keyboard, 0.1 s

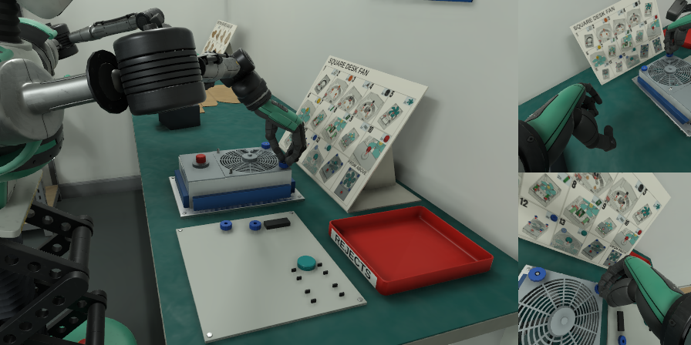R 59 339 830, 0 100 1, 100 0 2, 0, tips 16 44 121, 21 54 124, 4 57 124, -12 59 122, -28 61 110. L -172 262 1101, 6 95 -30, -98 0 -22, 31, tips 16 -15 107, 16 -78 107, 6 -43 74, -10 -40 66, -22 -39 59. Base. Camera 433, 1 42 91, 100 -2 0

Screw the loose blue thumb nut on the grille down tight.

R> f2 e4 thumb 1 10 -5 index 0 -6 -3 middle 0 -3 -2 L> x1
